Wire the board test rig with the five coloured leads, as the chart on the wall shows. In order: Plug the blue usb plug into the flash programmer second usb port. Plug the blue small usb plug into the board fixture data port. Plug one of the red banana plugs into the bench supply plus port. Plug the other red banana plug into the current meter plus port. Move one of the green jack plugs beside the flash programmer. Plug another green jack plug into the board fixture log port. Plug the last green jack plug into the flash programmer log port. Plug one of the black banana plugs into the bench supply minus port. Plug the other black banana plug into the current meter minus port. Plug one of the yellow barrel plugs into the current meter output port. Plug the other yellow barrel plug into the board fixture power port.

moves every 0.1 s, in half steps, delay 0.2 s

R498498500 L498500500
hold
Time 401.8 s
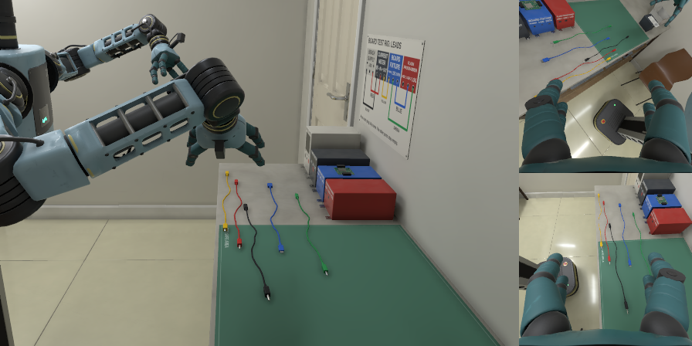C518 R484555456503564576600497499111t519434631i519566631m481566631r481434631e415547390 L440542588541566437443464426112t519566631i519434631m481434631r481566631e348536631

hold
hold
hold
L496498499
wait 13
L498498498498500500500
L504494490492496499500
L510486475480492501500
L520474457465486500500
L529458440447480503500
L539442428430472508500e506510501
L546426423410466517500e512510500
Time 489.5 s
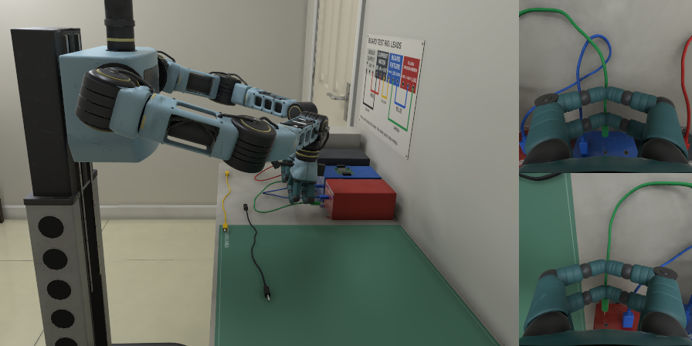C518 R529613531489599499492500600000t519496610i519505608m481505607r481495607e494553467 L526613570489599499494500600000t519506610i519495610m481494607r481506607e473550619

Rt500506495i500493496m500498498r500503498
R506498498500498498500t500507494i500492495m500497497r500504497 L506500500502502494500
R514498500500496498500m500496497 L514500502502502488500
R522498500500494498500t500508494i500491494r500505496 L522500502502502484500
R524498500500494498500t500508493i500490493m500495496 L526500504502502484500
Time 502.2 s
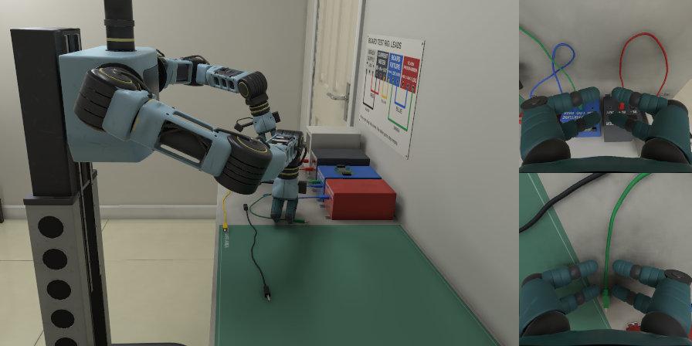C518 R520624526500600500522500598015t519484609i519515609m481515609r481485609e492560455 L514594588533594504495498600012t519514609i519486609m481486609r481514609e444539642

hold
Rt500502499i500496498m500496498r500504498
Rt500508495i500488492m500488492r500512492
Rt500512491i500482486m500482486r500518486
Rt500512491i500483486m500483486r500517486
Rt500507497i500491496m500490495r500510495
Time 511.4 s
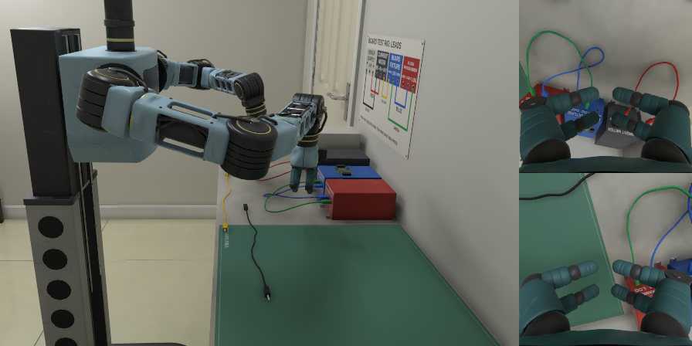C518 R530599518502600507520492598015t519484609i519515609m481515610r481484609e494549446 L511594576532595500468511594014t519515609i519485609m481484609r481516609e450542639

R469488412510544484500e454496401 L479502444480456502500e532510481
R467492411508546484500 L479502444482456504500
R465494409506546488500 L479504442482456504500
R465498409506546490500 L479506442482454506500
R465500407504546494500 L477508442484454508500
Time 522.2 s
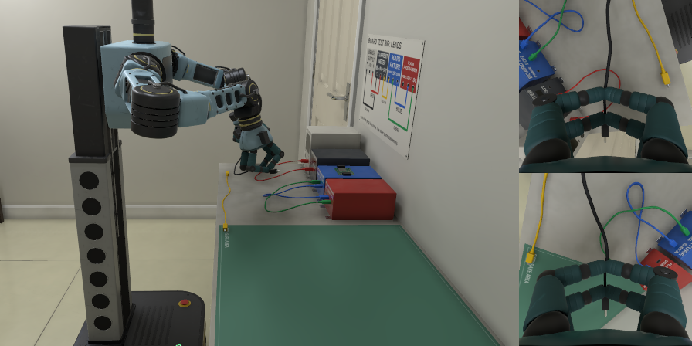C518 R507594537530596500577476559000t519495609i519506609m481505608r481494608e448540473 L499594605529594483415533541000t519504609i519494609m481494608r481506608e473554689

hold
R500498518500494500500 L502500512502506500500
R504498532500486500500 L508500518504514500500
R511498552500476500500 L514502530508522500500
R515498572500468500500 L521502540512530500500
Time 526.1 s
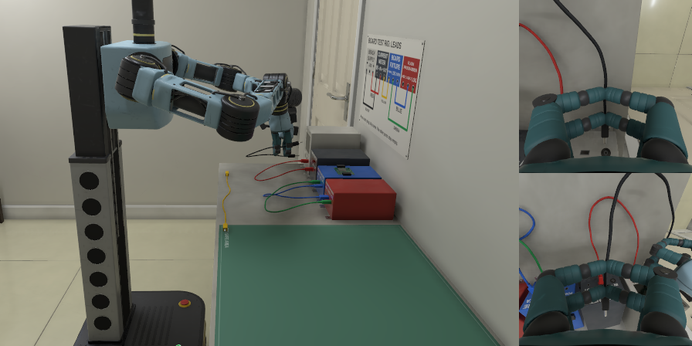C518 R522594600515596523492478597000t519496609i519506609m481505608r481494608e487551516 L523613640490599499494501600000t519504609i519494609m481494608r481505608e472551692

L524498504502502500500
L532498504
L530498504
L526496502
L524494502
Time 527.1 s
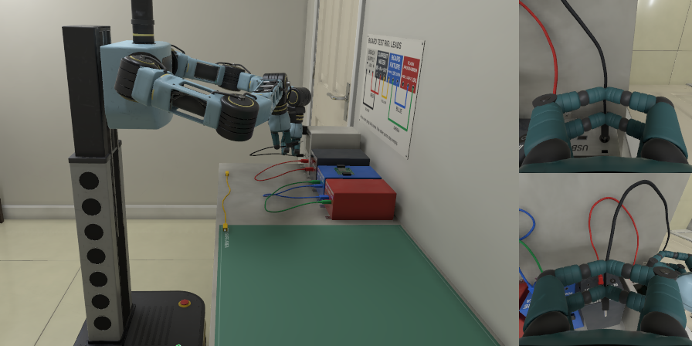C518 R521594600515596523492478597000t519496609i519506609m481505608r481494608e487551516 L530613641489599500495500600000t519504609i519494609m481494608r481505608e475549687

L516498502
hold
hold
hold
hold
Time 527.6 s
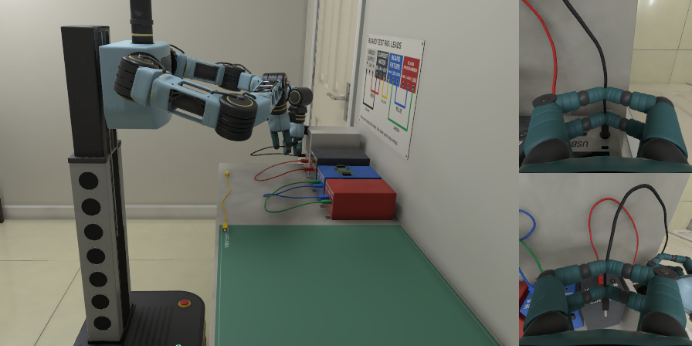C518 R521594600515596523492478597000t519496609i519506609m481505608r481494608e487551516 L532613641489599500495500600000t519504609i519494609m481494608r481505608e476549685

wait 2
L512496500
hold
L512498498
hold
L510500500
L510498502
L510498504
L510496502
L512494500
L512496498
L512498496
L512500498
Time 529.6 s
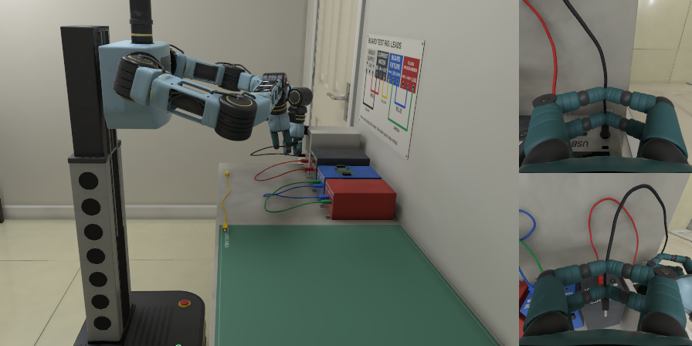C518 R521594600515596523492478597000t519496609i519506609m481505608r481494608e487551516 L532613641490599500495500600000t519504609i519494609m481494608r481506608e476550685

L502498500
L496498500
L494498498
hold
hold
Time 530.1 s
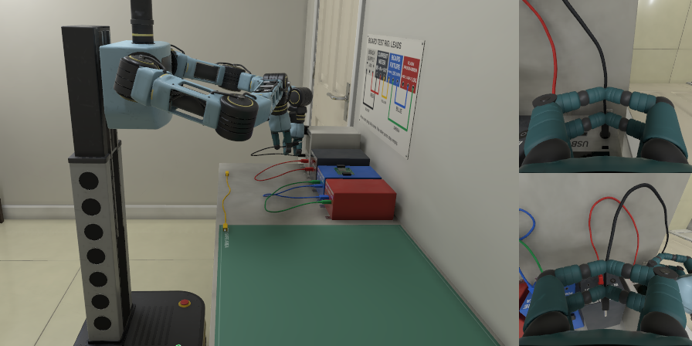C518 R522594600515596523492478597000t519496609i519506609m481505608r481494608e487551516 L532613641490599500495500600000t519504609i519494609m481494608r481506608e476550686

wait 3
Lt500487488
L494498500t500492491i500514486m500512488r500488488
Lt500502497i500502495m500501496r500499496
Lt500509500i500493500m500493501r500507501
Lt500509501i500492501m500492501r500509501
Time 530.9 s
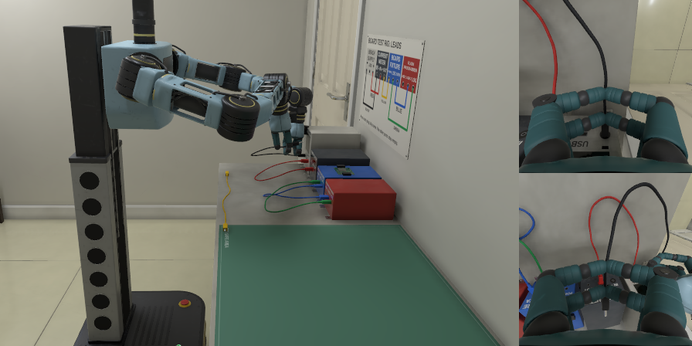C518 R522594600515596523492478597000t519496609i519506609m481505608r481494608e487551516 L532613641489599500495500600000t519505609i519494609m481494608r481506608e476549686

Lm500492502r500509502
Lm500496501r500504501
hold
L498496498
L494478498
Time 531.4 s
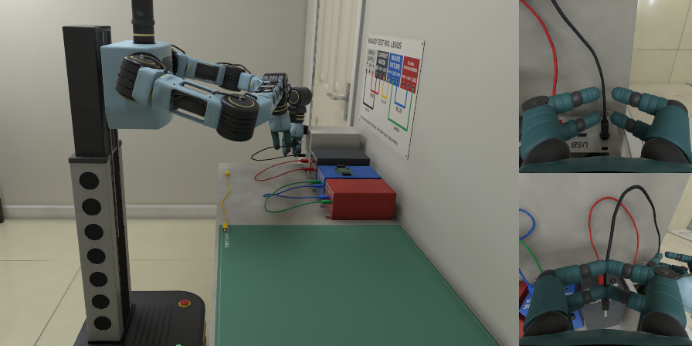C518 R522594600515596523492478597000t519496609i519506609m481505608r481494608e487551516 L531613641490599500495500600012t519514609i519486609m481486609r481514609e476550687

R498498500 L486458500500500498500
R498500506496500500500 L470434506500500490500
R498504516494500500500 L452422515500500478500
R496508526490502500500 L436428527499500466500
R497512534488502500500 L427442535499500458500e421470599
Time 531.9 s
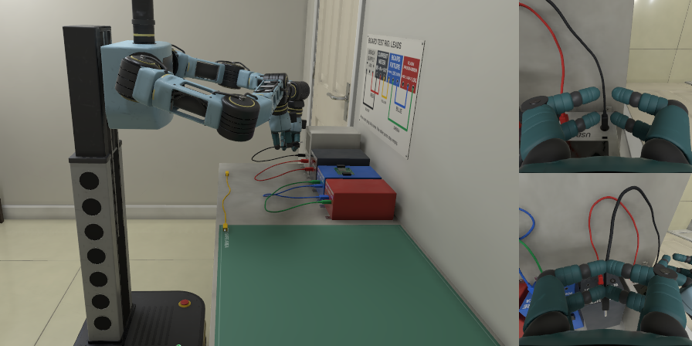C518 R522594600515596522492478597000t519496609i519506609m481505608r481494608e487551516 L529606641492600500495500600012t519515609i519486609m481486609r481514609e475548689

R497518536486502500500 L421456539499500454500e407476597
R501528536482502502500 L421464539499500454500
R508556532478500508500 L430470531499500460500
R514582526476500512500 L446478523500500468500
R516590516478500514500 L466486513500500480500
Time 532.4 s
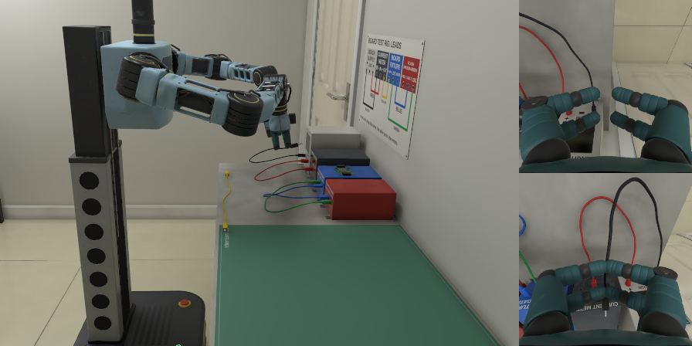C518 R522597606514598514494486599000t519496609i519506609m481505608r481494608e490550526 L518596647519598499495502600012t519515609i519486609m481486609r481514609e460543708

R516580508482502512500 L482494506
R510552502
hold
hold
R498502498500500500500
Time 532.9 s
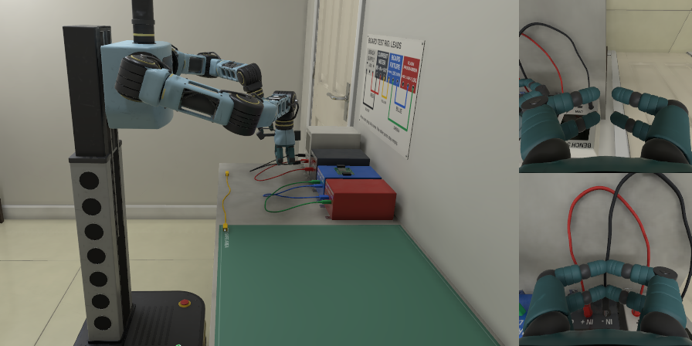C518 R525612610505600500495500600000t519496609i519506609m481505608r481494608e490554539 L511594651533594499495503600012t519515609i519486609m481486609r481514609e450541714

hold
hold
hold
R504498498500500504500
R508498498500498512500
R516498500498498520500
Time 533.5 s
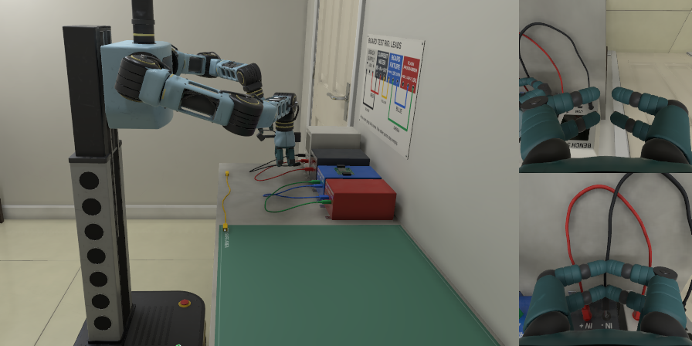C518 R525613610505600500495500600000t519496609i519506609m481505608r481494608e489554540 L511594651533594499495503600012t519515609i519486609m481486609r481514609e450541714

R520498502498498524500 L498498498
R520498502500500522500
R520498502500500516500
R518498500500500510500
R518496500
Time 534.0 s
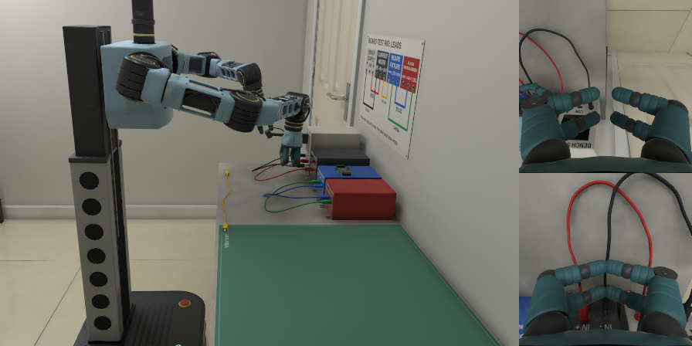C518 R528613610491600499494500600000t519496609i519506609m481505608r481494608e489553547 L511594651533594499495503600012t519515609i519486609m481486609r481514609e450541714

hold
hold
R504498498
hold
hold
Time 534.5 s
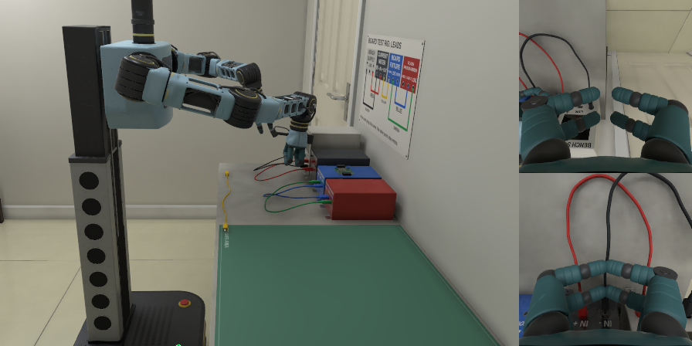C518 R531613610488599499494500600000t519496609i519506609m481505608r481494608e488552552 L511594651533594499495503600012t519515609i519486609m481486609r481514609e450541714

hold
R510496498
R516496500
R522496500
R522498500
R522498498
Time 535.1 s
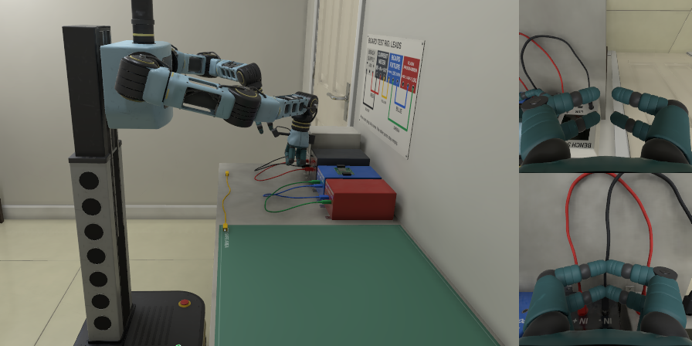C518 R532613610488599499494500600000t519496609i519506609m481505608r481494608e488551553 L511594651533594499495503600012t519515609i519486609m481486609r481514609e450541714

hold
hold
hold
hold
R504498498
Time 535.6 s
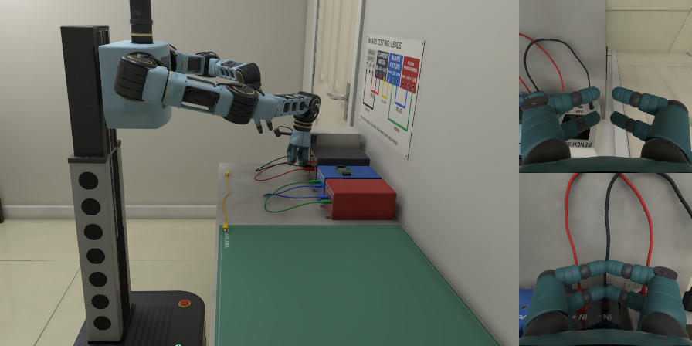C518 R533613611488599499494500600000t519496609i519506609m481505608r481494608e487550557 L510593651533594499495503600012t519515609i519486609m481486609r481514609e450541714

R496498496m500483482
hold
hold
R496498496
hold
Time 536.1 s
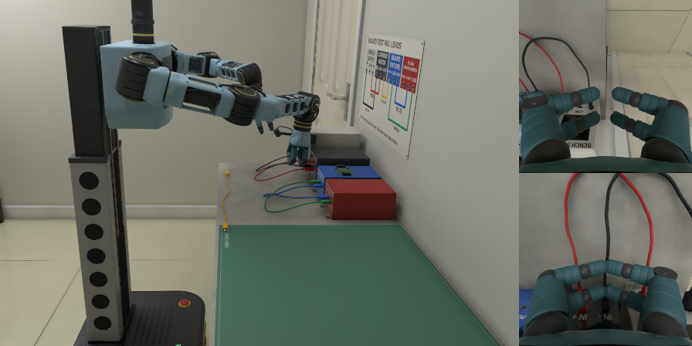C518 R533613611488599499494500600000t519496609i519506609m481505608r481494608e488551555 L511594651533594499495503600012t519515609i519486609m481486609r481514609e450541714

hold
hold
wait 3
R494498496
hold
hold
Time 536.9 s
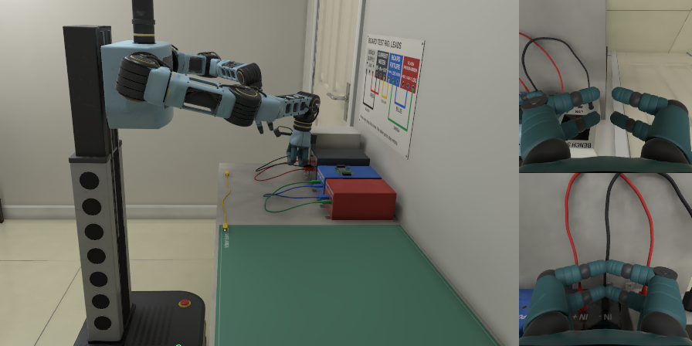C518 R533613610488599499494500600000t519496609i519506609m481505608r481494608e488551554 L511594651533594499495503600012t519515609i519486609m481486609r481514609e450541714

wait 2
Rt500511489i500482482m500485484r500516484
Rt500504494i500491490m500493492r500507492
Rt500494499i500503498m500504499r500497499
Rt500491501i500508500m500509501r500492501
Rt500491502i500509501m500510502r500491502
Rt500495501i500506501m500507502r500494502
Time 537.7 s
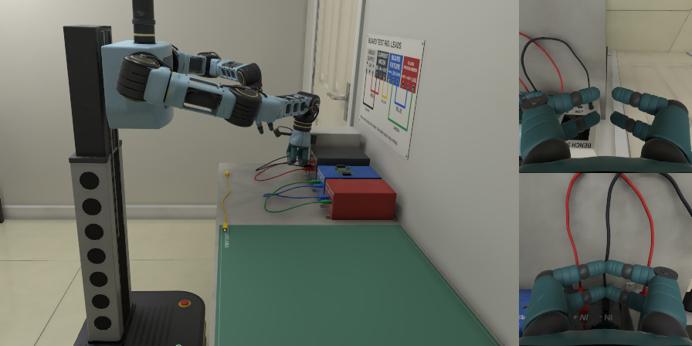C518 R533613610488599499494500600000t519493608i519506608m481506608r481493607e488551554 L511594651533594499495503600012t519515609i519486609m481486609r481514609e450541714

Rm500502501
hold
R496490498
R492474498
R484454496502500496500e512480468
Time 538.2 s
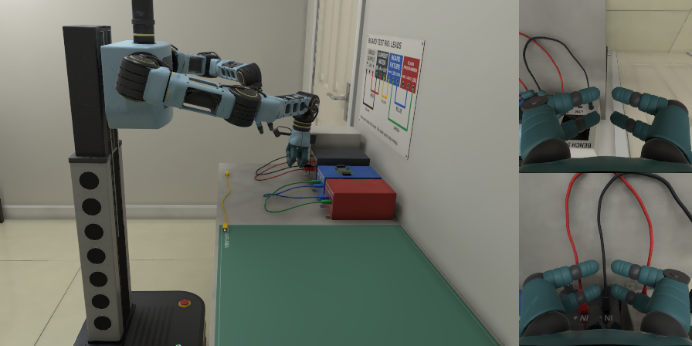C518 R533613610488599499494500600012t519485609i519514609m481514609r481486609e488551554 L511594651533594499495503600012t519515609i519486609m481486609r481514609e450541714

R470432492506500492500e517480440 L498498502
R458428487510500482500 L498498504
R448436481516500474500 L498498508
R440450477520500468500 L496498510
R438462477521500466500 L496498512
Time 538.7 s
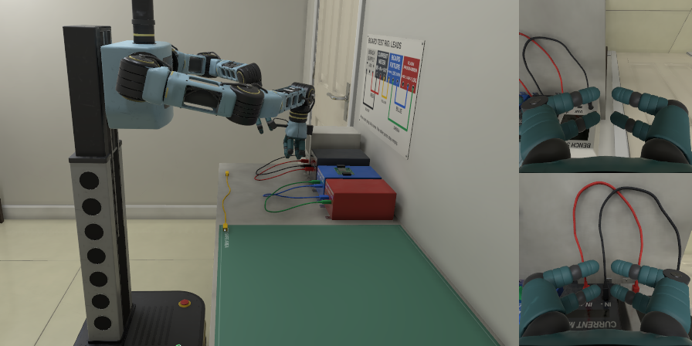C518 R530604610493600501494498600012t519485609i519514609m481514610r481486609e491548545 L511594651533594499495503600012t519515609i519486609m481486609r481514609e449541715

R436470477523500466500 L496500512
R440474479521502466500 L498500512502498500500
R446478483520502470500 L498500510
R456482485516500476500 L498498508
R468488490512500484500 L498498506
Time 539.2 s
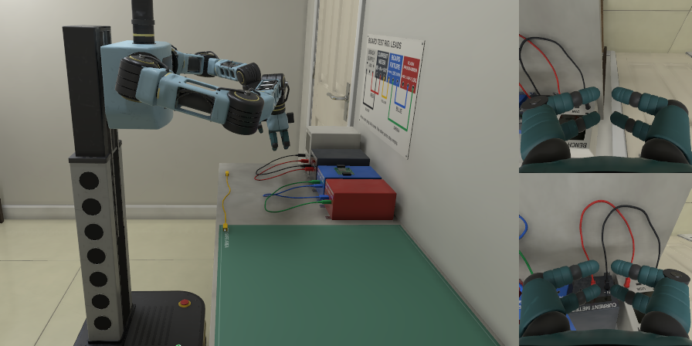C518 R519596606517597515493487599012t519485609i519514609m481514610r481486609e490550525 L511594654533594499495503600012t519515609i519486609m481486609r481514609e447541716

R482492494
hold
hold
hold
hold
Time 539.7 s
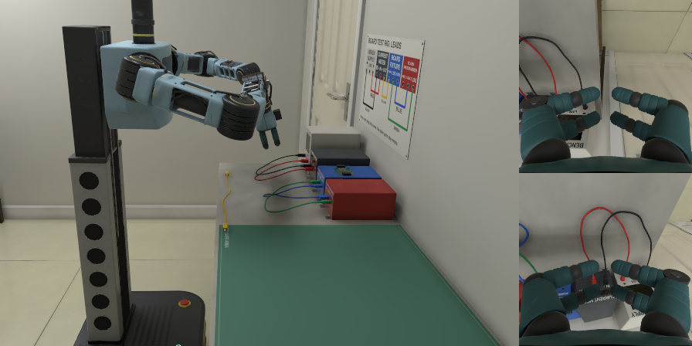C518 R514594605528594522491480598012t519485609i519514609m481514610r481486609e488551518 L511594655533594500494502600012t519515609i519486609m481486609r481514609e447541716

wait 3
R500500500
R500500498500500498500
hold
R498498498
hold
hold
B498500500
B492500500
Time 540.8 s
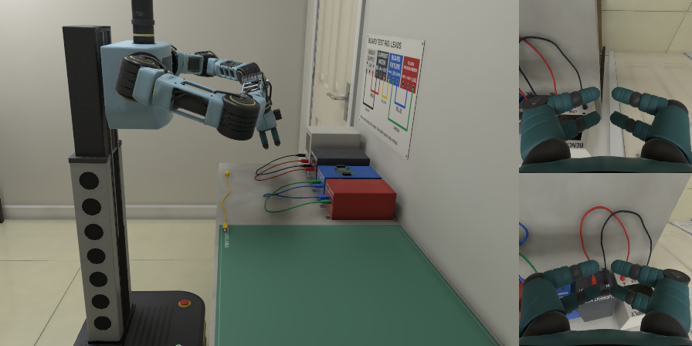C518 R514594605529593522491480598012t519485609i519514609m481514610r481486609e488551518 L511594655533594500494502600012t519515609i519486609m481486609r481514609e447541716

B489500500
B492500500
hold
hold
hold
